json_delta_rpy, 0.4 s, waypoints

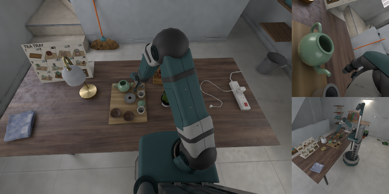R 560 236 108, 18 -18 -97, 72 69 0, 72, tips 15 -12 123, 15 106 123, 7 44 74. Base. Head 0 60. Camera 7 173 848, 50 0 -87, 0 -100 0

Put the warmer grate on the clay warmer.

{"arm": {"position": {"x": -67.0, "y": 49.0, "z": 2.5}, "rotation": {"roll": -0.5, "pitch": -0.3, "yaw": 8.9}, "grip": 0.76, "thumb": {"thumb_x": 0.1, "thumb_y": 0.0, "thumb_z": 0.0}, "index": {"index_x": 0.0, "index_y": 0.1, "index_z": 0.0}, "middle": {"middle_x": 0.0, "middle_y": -0.4, "middle_z": -0.5}}, "base": {"forward": 0.1, "left": 0.0, "turn_left": 0.0}}
